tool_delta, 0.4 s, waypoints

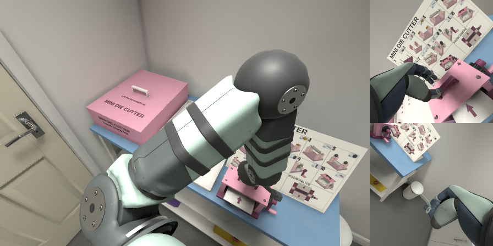R 514 511 -217, 0 100 0, 55 1 83, 0, tips 18 37 68, 15 38 104, 5 37 62, -9 34 56. L 241 586 297, 2 100 2, -55 3 -84, 20, tips 13 -23 104, 20 -56 105, 5 -55 105, -8 -34 55. Base. Head 54 46. Camera 754, 0 72 70, 100 0 0

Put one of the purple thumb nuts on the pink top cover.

R500500500500500500500t501500500i499501500m500500500r500500500 L456491500500500499517t500508500i500492500m500492500r500500500 B500500500 E500500
